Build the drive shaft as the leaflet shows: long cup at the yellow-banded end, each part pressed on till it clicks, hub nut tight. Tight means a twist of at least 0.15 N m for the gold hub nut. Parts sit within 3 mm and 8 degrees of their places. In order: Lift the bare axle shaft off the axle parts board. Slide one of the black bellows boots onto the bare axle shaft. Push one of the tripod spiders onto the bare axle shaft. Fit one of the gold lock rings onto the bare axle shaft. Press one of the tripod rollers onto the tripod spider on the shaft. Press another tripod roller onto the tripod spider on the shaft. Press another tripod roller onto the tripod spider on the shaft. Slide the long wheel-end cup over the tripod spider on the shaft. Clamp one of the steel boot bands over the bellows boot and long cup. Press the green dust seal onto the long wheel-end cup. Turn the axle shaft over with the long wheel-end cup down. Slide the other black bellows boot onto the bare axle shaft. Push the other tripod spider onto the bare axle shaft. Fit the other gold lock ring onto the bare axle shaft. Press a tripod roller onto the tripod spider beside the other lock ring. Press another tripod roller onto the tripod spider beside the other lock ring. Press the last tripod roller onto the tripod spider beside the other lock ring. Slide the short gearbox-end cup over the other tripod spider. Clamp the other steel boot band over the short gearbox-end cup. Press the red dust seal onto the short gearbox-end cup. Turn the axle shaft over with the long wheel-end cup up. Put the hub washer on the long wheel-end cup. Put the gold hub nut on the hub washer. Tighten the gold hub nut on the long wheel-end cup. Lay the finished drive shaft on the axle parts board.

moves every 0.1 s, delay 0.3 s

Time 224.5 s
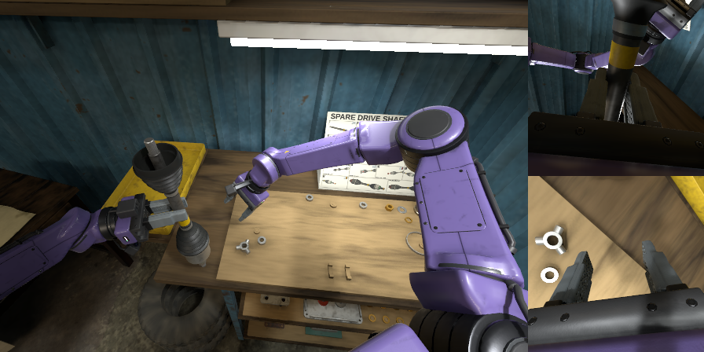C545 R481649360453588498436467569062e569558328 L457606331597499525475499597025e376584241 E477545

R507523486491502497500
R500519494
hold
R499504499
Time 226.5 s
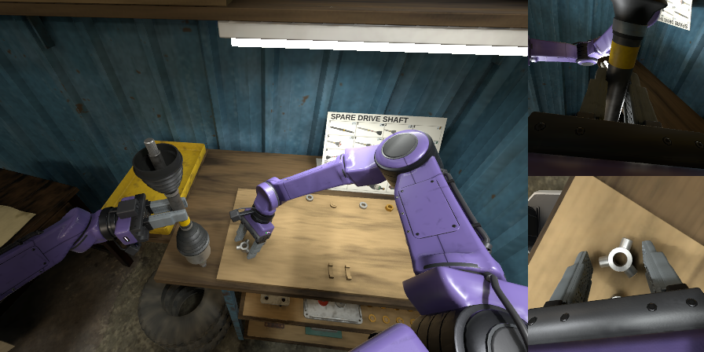C545 R485673341462588473442500581062e566571330 L457606331597499525475499597025e376584241 E477545

R500500500500500500460
R500500500500500500490
R500500500500500500490
R500496500500500500490
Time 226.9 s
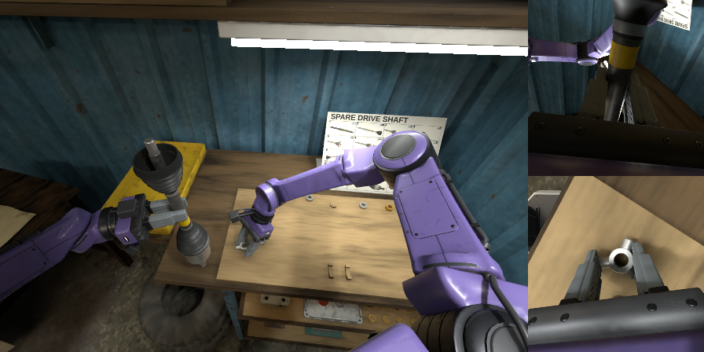C545 R485673341462588473442500581040e566572330 L457606331597499525475499597025e376584241 E477545

R500491500e500490499
R500478499
R501464496499499499500
R503449491498498498500
R506439484496497496500
R509432477495496495500
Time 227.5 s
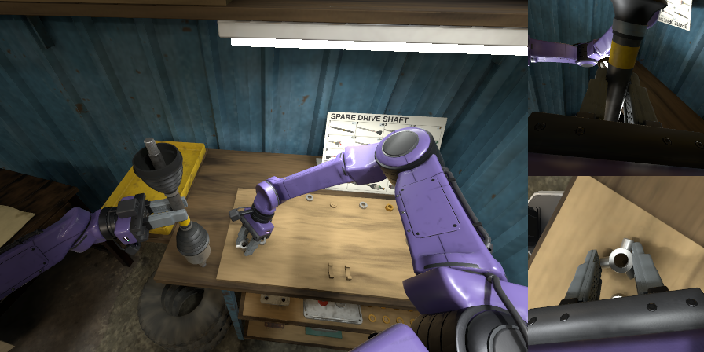C545 R485670341461588473442500581039e566569330 L457606331597499525475499597025e376584241 E477545

R510428472494495495500e517460484
R511425470493494495500e516460481
R510424470494494495500
R509423471494495495500
